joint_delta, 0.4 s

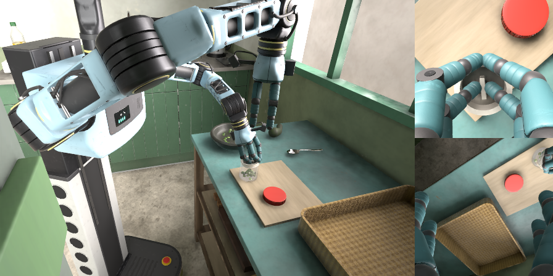R joints 124 10 -102 65 123 -99 -36, 499 -28 387, 0 0 -100, 0 100 0, 112, tips 19 -66 131, 19 66 131, -19 66 131, -19 -66 131. L joints 60 59 -76 120 50 -70 142, 494 189 101, 45 -9 -89, -21 -98 0, 0, tips 19 5 131, 19 -8 131, -19 -10 131, -19 9 131. Torso joints 690. Base. Camera 493 -607 633, -19 85 -50, 97 23 2

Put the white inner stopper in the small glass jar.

R499499500498500500499500 L487496493489487516496500t500497499i500503499m500505498r500495498 B500500500
